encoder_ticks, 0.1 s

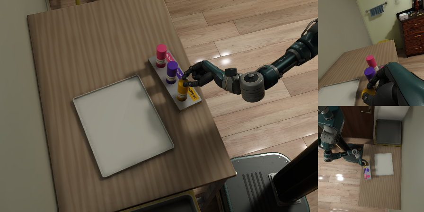R joints -23 26 -19 119 -49 -71 151, 411 -269 947, 84 -1 -54, 0 -100 1, 2, tips 19 34 124, 17 59 125, 6 44 74, -10 40 66, -21 39 59. Torso joints 862. Camera 614 297 1896, -9 -45 -89, -99 16 2
1788,2340,1832,3399,1489,1238,3768,2,19,34,124,17,59,125,6,44,74,-10,40,66,-21,39,59,862

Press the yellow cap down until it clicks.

1791,2338,1831,3388,1509,1237,3758,0,16,43,121,16,50,122,6,44,71,-10,40,63,-20,39,56,860
